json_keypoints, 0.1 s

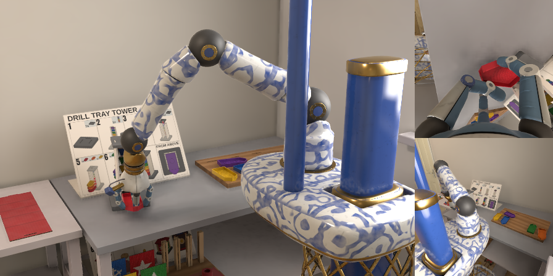R 346 429 49, 31 -7 -95, 92 -23 31, 53, tips 0 28 103, 33 17 148, -33 17 148. Base. Camera -951 909 688, 83 -47 -29, -50 -87 -2
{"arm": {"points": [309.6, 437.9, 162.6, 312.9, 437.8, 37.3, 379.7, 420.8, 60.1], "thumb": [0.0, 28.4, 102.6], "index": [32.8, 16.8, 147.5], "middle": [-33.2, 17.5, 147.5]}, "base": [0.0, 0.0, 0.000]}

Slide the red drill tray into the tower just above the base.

{"arm": {"points": [319.5, 435.5, 162.3, 330.0, 433.7, 39.4, 382.5, 420.3, 57.4], "thumb": [0.0, 28.4, 101.9], "index": [9.7, 14.4, 141.4], "middle": [-9.8, 15.0, 141.4]}, "base": [0.1, -0.2, 0.000]}
